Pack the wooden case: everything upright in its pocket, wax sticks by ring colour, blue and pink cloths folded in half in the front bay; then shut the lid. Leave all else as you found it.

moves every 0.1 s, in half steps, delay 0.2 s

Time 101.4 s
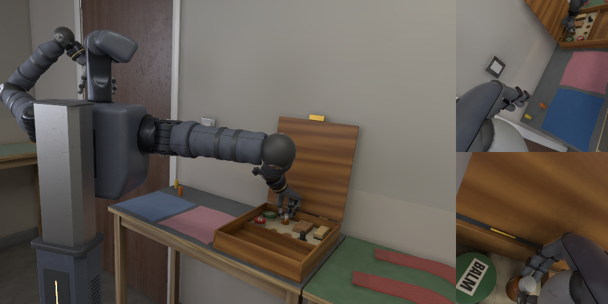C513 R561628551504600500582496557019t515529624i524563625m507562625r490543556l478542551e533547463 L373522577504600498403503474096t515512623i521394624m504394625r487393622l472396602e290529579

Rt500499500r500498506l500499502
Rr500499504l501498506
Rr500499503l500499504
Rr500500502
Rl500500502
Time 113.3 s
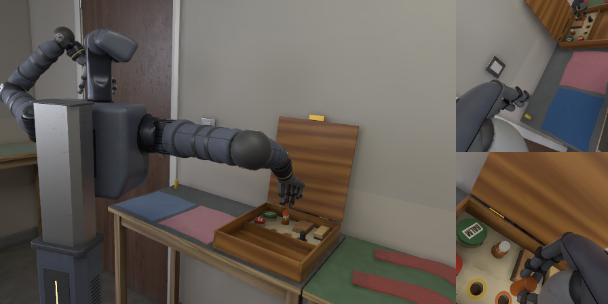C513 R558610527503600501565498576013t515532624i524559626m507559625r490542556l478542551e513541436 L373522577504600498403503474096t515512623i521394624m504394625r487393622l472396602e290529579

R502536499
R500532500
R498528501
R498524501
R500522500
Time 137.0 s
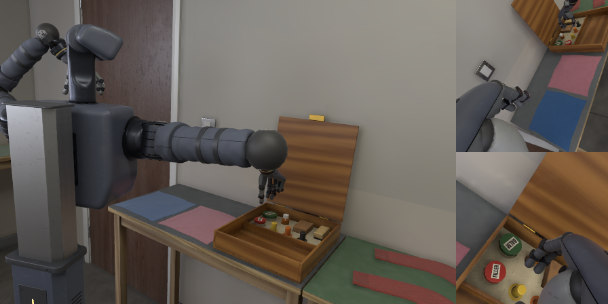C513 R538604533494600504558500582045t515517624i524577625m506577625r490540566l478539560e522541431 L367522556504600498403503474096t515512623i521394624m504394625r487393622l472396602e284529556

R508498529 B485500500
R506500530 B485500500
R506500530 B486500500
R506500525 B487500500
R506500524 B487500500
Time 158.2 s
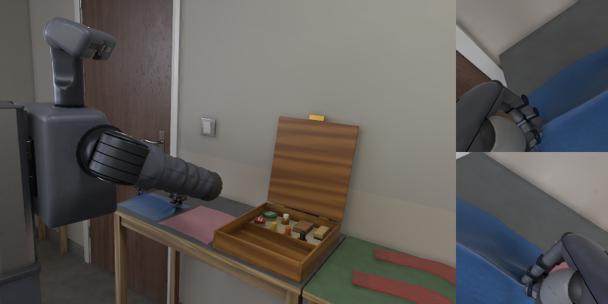C513 R449633578489599509560500580000t510545623i518554626m504557624r490543556l478542551e487580488 L407633610511599492440500420000t517454621i523442625m505447623r490457556l478458551e315555573

hold
R500490500 L498490501
R499478498 L497480499
R499472498 L499472498
R501472497 L500470500
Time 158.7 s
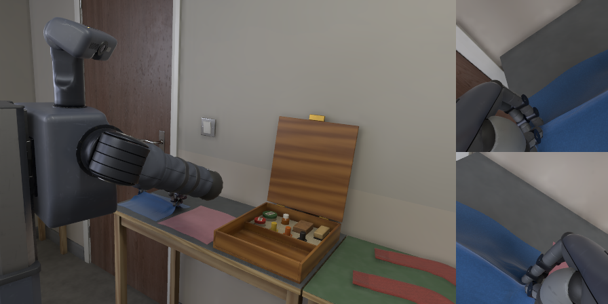C513 R449631579489599509560500580000t510545623i518554626m504557624r490543556l478542551e487579488 L407631610511599492440500420000t517454621i523442625m505447623r490457556l478458551e314554573

R502470499e507478506 L501468502
R502470499 L500470500
R502470499 L499470498
R502468499 L500468500
R500470500 L500468500
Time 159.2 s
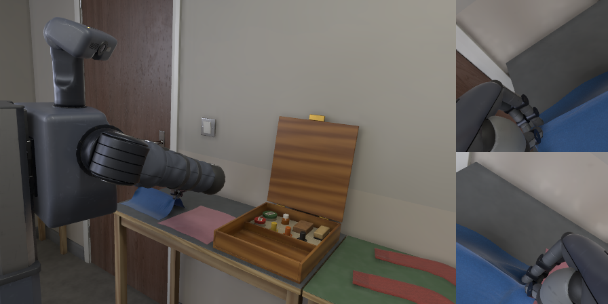C513 R449623578489599509560500580000t510545623i518554626m504557624r490543556l478542551e489575489 L407623610511599492440500420000t517454621i523442625m505447623r490457556l478458551e312552572

R500470500 L500470500
R500470500e507470506 L500470500
R500470500e509460507 L498470501
R501472497e507468506 L498474501
R501478497e505480502 L500478500
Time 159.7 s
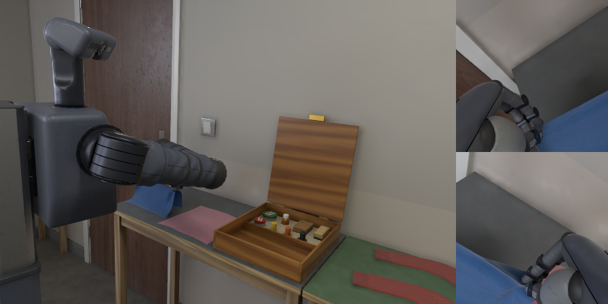C513 R449614579489599509560500580000t510545623i518554626m504557624r490543556l478542551e490568490 L407614610511599492440500420000t517454621i523442625m505447623r490457556l478458551e311550571

R502488499 L500486500
hold
L500500500
hold
hold
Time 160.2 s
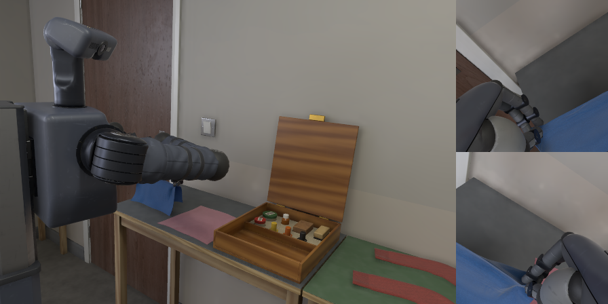C513 R449610578489599509560500580000t510545623i518554626m504557624r490543556l478542551e491566491 L407610610511599492440500420000t517454621i523442625m505447623r490457556l478458551e310550570

hold
hold
hold
hold
hold
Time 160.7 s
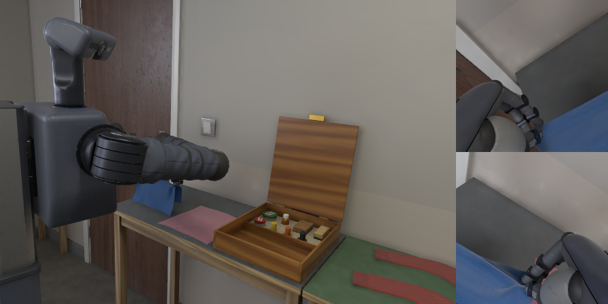C513 R449610578489599509560500580000t510545623i518554626m504557624r490543556l478542551e491566491 L407610610511599492440500420000t517454621i523442625m505447623r490457556l478458551e310550571

hold
hold
hold
R502498499 L500498500
R504488498 L501488497500498500500
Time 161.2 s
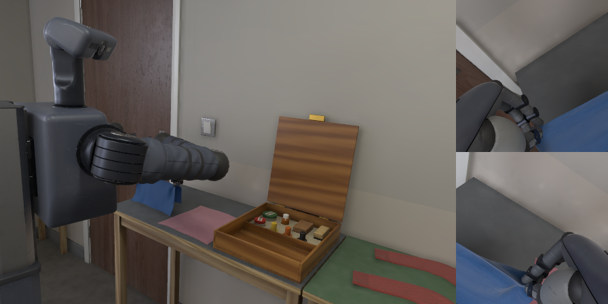C513 R449610578489599509560500580000t510545623i518554626m504557624r490543556l478542551e491566491 L407610610511599492440500420000t517454621i523442625m505447623r490457556l478458551e310550571

R505476496 L503476497
R508468494500498500500e511470500 L504466494
R510462493e516454497 L508462492
R510460493e514462496 L508460492500498500500
R510460493e511474495 L508460492
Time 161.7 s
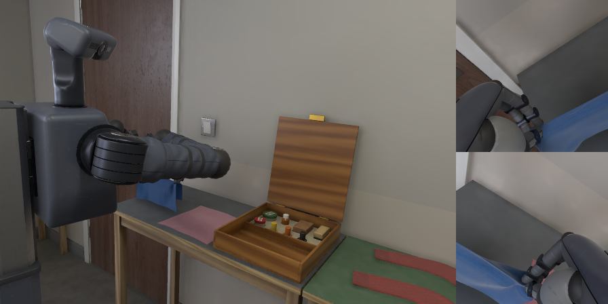C513 R450605578489599509559500580000t510545623i518554626m504557624r490543556l478542551e493560490 L408605609511599492440500420000t517454621i523442625m505447623r490457556l478458551e310549570

R514460492499498498500e514474492 L513460490500498500500
R521462487 L518462486
R527464482500498500500 L525464481
R536470476 L533470475
R542478471 L541476469500498500500e532502525
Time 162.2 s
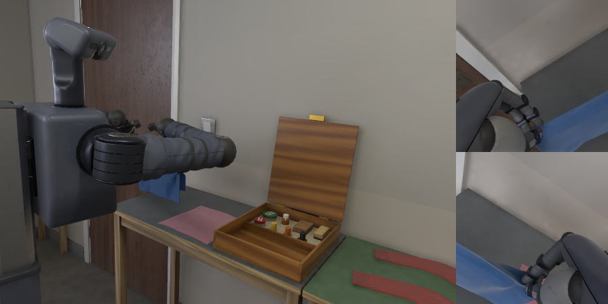C513 R454594575489599508559500581000t510545623i518554626m504557624r490543556l478542551e497553487 L412594606512599492442500419000t517454621i523442625m505447623r490457556l478458551e313550573

R547484467 L547484467e540500529
R551488466 L549488466
R551492466 L551492466
R550492464 L551490466
R552492463 L550490464
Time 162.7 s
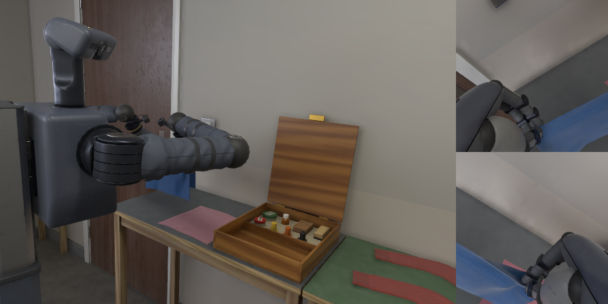C513 R467589567489599509558499581000t510545623i518554626m504557624r490543556l478542551e507552477 L424589597512599492442500418000t517454621i523442625m505447623r490457556l478458551e324551580

R552492463 L550492464
R550492464 L550492464
R551490466 L551492466
R551490466 L549492466
R551492466 L549492466
